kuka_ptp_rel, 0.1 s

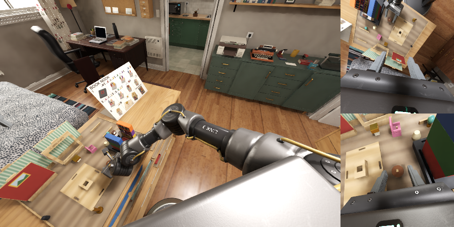R joints 67 -14 -117 82 -23 -49 -64, 447 222 54, 49 51 -71, 72 -70 0, 55. L joints 151 45 -131 118 -79 38 -144, 420 361 462, 0 0 -100, -90 44 0, 59. Torso joints 914. Base. Head -18 48. Camera 125 -25 718, 63 -21 -74, -31 -95 0

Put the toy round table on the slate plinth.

R: PTP_REL {A1 -0.95, A2 0.30, A3 0.43, A4 -0.56, A5 0.82, A6 0.00, A7 -1.72}
L: PTP_REL {A1 -0.07, A2 0.01, A3 0.02, A4 0.09, A5 0.07, A6 -0.08, A7 0.12}
